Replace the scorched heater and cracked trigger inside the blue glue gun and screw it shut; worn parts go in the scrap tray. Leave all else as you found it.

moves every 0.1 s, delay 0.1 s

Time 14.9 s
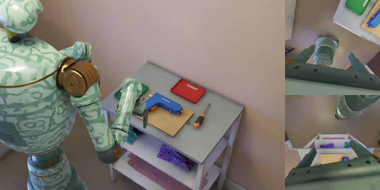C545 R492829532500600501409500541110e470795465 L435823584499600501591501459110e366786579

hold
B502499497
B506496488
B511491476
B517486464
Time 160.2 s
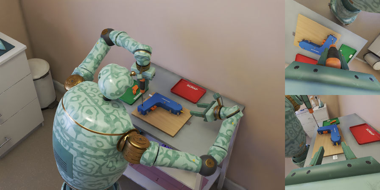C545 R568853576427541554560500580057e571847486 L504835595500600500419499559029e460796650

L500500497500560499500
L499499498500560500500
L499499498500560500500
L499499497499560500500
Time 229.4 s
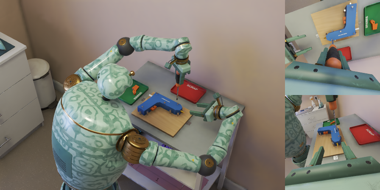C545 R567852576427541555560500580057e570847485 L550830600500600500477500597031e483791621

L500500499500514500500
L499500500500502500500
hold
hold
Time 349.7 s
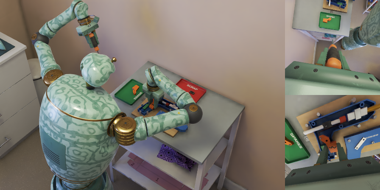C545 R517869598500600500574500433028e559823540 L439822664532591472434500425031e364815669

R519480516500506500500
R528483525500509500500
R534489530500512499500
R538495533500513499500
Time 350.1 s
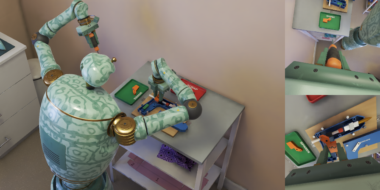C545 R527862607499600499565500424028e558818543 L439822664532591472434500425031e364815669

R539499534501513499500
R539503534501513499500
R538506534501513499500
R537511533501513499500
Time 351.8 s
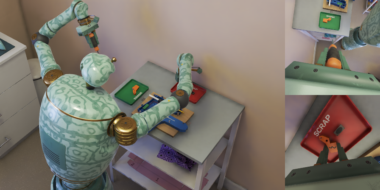C545 R560880636500600500530500405038e546826565 L439822664532591472434500425031e364815669

hold
R499498499
R499492499
R500483499
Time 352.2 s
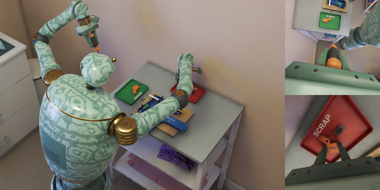C545 R560879636500600500530500405037e546826565 L439822664532591472434500425031e364815669

R494477500500493500500
R484478501500481500500
R476483502500468500500e499491500
R472488502500457500500e499494500
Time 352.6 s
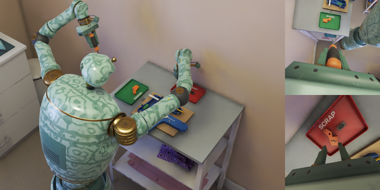C545 R554871637500600500553500415037e546821565 L439822664532591472434500425031e364815669

R471491502500451500500
R470494502500449500500
R470496502500449501500
R470496503500449501500
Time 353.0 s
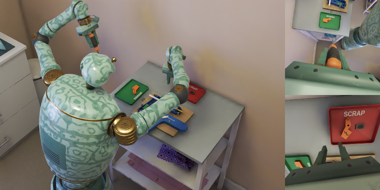C545 R542868638500600500596500472037e545818566 L439822664532591472434500425031e364815669

R469496502500449501500
R469497502501449500500
R470498502501449500500
R470499502500449501500
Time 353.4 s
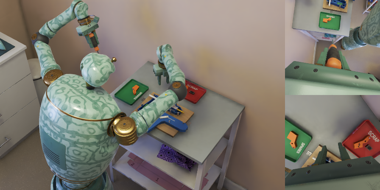C545 R529868639501600500590499544037e543815568 L439822664532591472434500425031e364815669

R470498503500450501500
R470499502500450500500
R469500502500449500500
R469500502500449500500
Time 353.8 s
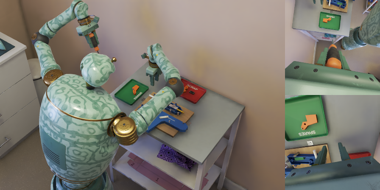C545 R517868640500600500536500593037e539812571 L439822664532591472434500425031e364815669

R469500502500449501500e489499510
R470501502500449501500
R470503502500449500500
R470504503500449500500
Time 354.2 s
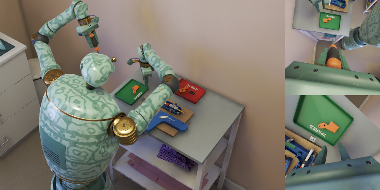C545 R504868641500600500464500593037e534811576 L439822664532591472434500425031e364815668

R472506502500457500500
R477508502500470501500
R484507501500484501500
R492503500500494500500
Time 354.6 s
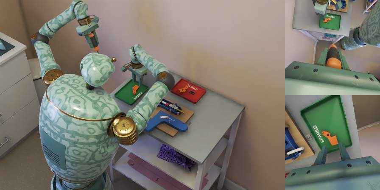C545 R494871642500600500426500567037e529811579 L439822664532591472434500425031e364815668

hold
hold
hold
R500505498
R499511496501499500500
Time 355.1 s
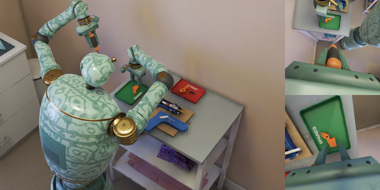C545 R494872642500600500425500566037e529811580 L439822664532591472434500425031e364815668

R500515496
R500514498
R499512499
R499509499
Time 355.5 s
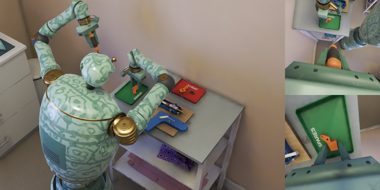C545 R494878641500600500424500566037e530815579 L439822664532591472434500425031e364815668

R500505500
R500501500
hold
hold
R500499499500500500463
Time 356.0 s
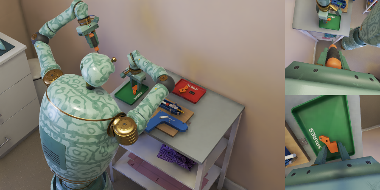C545 R494880642500600500424500566037e530816580 L439822664532591472434500425031e364815668

hold
hold
hold
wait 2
R500489500
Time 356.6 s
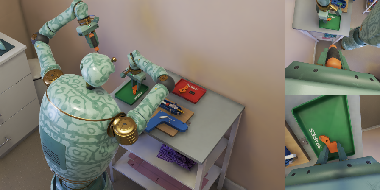C545 R494880641500600500424500566028e530816579 L439822664532591472434500425031e364815668

R500478499500502500500
R502471495500514500500
R504471490499529500500
R508475485500541500500e513492488
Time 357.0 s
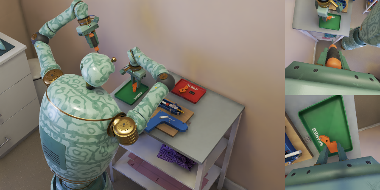C545 R494871640500600500434500575028e531810577 L439822664532591472434500425031e364815668

R510479481500549500500
R512484477500552500500
R513486475499553500500
R513490473499553500500
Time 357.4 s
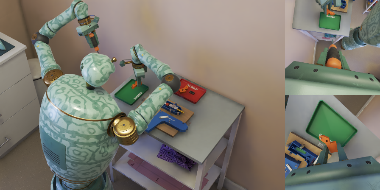C545 R499863632500600501498499600028e539808570 L439822664532590472434500425031e364815669

R513492473499553500500
R514494473500552500500e520509479
R514496473500552500500e519510479
R514498473499553500500e518510478
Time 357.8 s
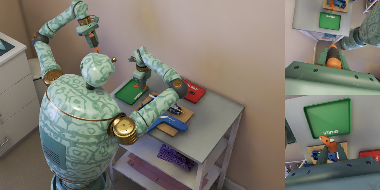C545 R504860621500600501568499574028e547811561 L439822664532590472434500425031e364815669

R514499473499553500500
R514500473499553500500
R513502472499553500500
R514504473499552500500
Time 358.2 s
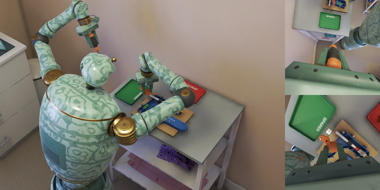C545 R510860610500600500600500506028e554815551 L439822664532590472434500425031e364815669

R513506474500551499500
R511511477500544499500
R509515481499533500500
R506514489499518500500
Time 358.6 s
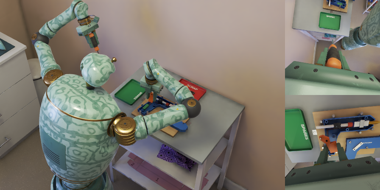C545 R516864600500600501582500442028e559822542 L439822664532591472434500425031e364815669

R502510496500507500500
R499505500
hold
hold
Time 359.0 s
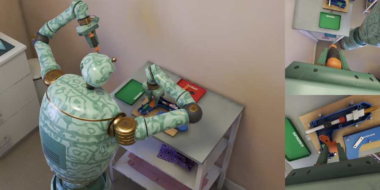C545 R516868598500600500575500434028e559824541 L439822664532591472434500425031e364815669

hold
R500505499500499500500
R500510498500498500500
R500513499
R500512499500499500500
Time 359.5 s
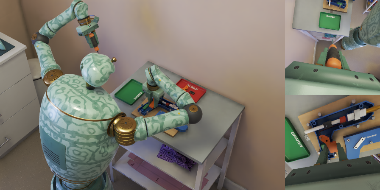C545 R517870598500600500576500435028e559826540 L439822664532591472434500425031e364815669

R500511499
R500508500
R500504500
hold
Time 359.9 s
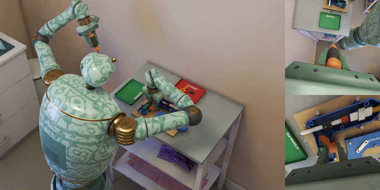C545 R517874598500600500576500435028e559828540 L439822664532591472434500425031e364815669

hold
R499502499500500500510
R499502499500500500509
hold
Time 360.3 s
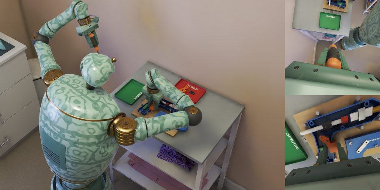C545 R517875598500600500576500435037e559828540 L439822664532591472434500425031e364815669

R500499500
R500497500
R500488499
R501479498500502500500
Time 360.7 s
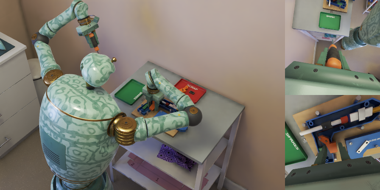C545 R517873598500600500576500435037e559827540 L439822664532591472434500425031e364815669

R505473492500510500500e502490493
R511474485500520500485
R519481475500529500500
R524489468499533500500
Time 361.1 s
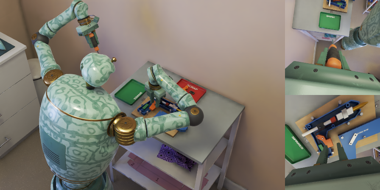C545 R521863592500600501557501418022e561824533 L439822664532590472434500425031e364815669

R524497468499532500500
R520503472499528500500
R514509480500520500500
R509511487500513500500
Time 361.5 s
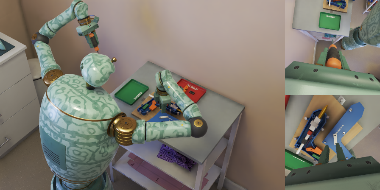C545 R530864581500600501521501402022e563827518 L439822664532591472434500425031e364815669

R505508493499507499500
hold
R500500500500500500500
R499499500
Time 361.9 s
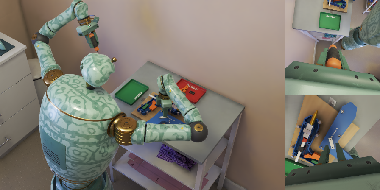C545 R531866579500600500515500401022e563828516 L439822664532591472434500425031e364815669

hold
R499501500
R499508501
R499515501500499500500
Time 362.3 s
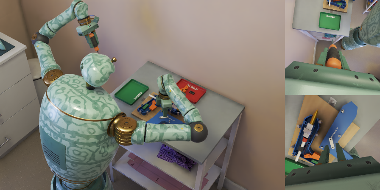C545 R531868579500600500515500401022e563829516 L439822664532591472434500425031e364815669

R500518501
R500515500
R500509499
hold
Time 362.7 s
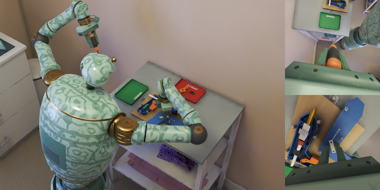C545 R531874580500600500516500401022e563832516 L439822664532591472434500425031e364815669

hold
R499499500500500500478
hold
hold
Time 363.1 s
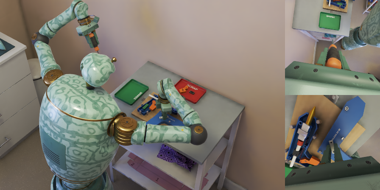C545 R531874580500600500516500401011e563832516 L439822664532591472434500425031e364815669

hold
hold
hold
hold
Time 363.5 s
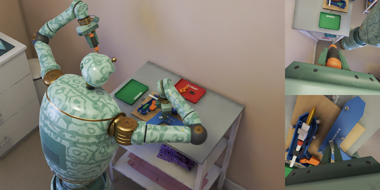C545 R531874580500600500516500401011e563832516 L439822664532591472434500425031e364815669

hold
hold
hold
hold
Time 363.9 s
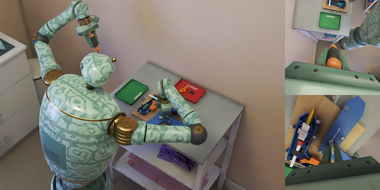C545 R531874580500600500516500401011e563832516 L439822664532591472434500425031e364815669

hold
R500494499
R500487501
R497476509
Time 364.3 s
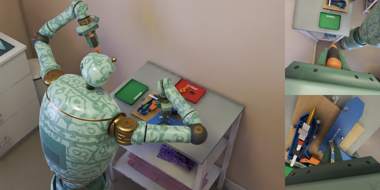C545 R531871580500600500516500401011e563831516 L439822664532591472434500425031e364815669

R494470519
R490473534
R487481545
R486492549
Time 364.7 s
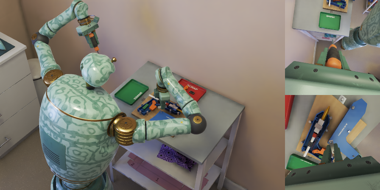C545 R527861593500600500516500401011e561824532 L439822664532591472434500425031e364815669

R486501546
R489509536501501500500
R493515525
R496515513
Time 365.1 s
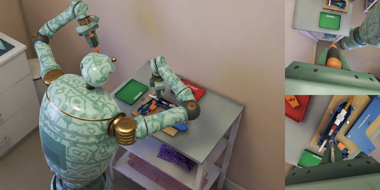C545 R523864608500600499515499401011e557825547 L439822664532591472434500425031e364815669

R499511504
R500506500
R500502499
hold
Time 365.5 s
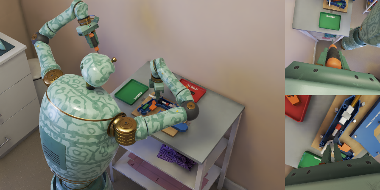C545 R522867610500600500515500401011e557827547 L439822664532591472434500425031e364815669

hold
R500506499
R499513500
R499514500
R499511500
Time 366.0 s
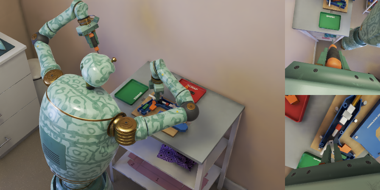C545 R522871610500600500515500401011e557830547 L439822664532591472434500425031e364815669

R500506499
hold
hold
R500501500500499499511
